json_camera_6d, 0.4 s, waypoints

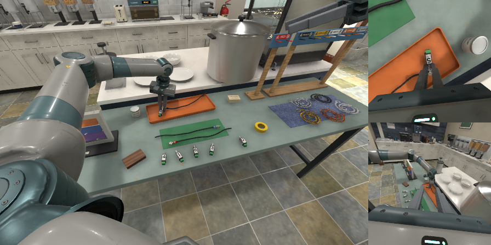R 321 -288 448, -87 13 48, 27 -68 69, 37. L -128 -81 880, -13 67 73, -98 -18 -1, 13. Camera 1383, 0 -71 -70
{"right": {"position": [0.321, -0.288, 0.448], "rotation": [-0.413, -0.725, -0.551, 0.271, -0.675, 0.686], "gripper": 0.037}, "left": {"position": [-0.128, -0.081, 0.880], "rotation": [-0.124, 0.721, -0.682, -0.984, -0.180, -0.011], "gripper": 0.013}}

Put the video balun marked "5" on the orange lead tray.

{"right": {"position": [0.322, -0.287, 0.447], "rotation": [-0.415, -0.724, -0.551, 0.269, -0.676, 0.687], "gripper": 0.037}, "left": {"position": [-0.130, -0.076, 0.884], "rotation": [-0.122, 0.722, -0.681, -0.984, -0.178, -0.012], "gripper": 0.000}}
